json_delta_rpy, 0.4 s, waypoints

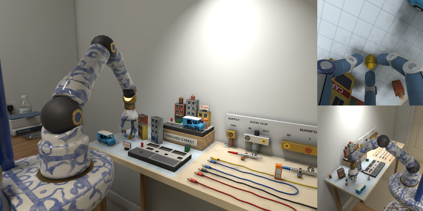R 529 213 829, 0 0 -100, 4 100 0, 27, tips 0 -22 147, 19 11 147, -19 11 147. Base. Camera -205 -575 1206, 77 61 -19, 62 -78 1

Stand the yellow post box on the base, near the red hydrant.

{"arm": {"position": {"x": -0.9, "y": 0.7, "z": -4.6}, "rotation": {"roll": 0.1, "pitch": -0.2, "yaw": 0.0}, "grip": 0.15, "thumb": {"thumb_x": 0.0, "thumb_y": 4.0, "thumb_z": 0.0}, "index": {"index_x": -3.0, "index_y": -2.0, "index_z": 0.0}, "middle": {"middle_x": 3.0, "middle_y": -2.0, "middle_z": 0.0}}, "base": {"forward": 0.0, "left": 0.2, "turn_left": 0.0}}
